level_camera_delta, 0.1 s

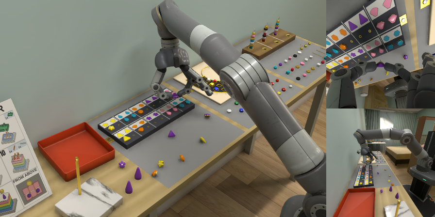R 81 856 1235, 14 96 -25, 96 -7 28, 17, tips 0 -22 158, 30 113 166, 0 19 160, -30 113 166. Base. Camera 939, 3 59 81, 100 -5 0

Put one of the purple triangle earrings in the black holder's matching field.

R490501513492542500485t500501500i500501500m500498498r500500500 B500500500
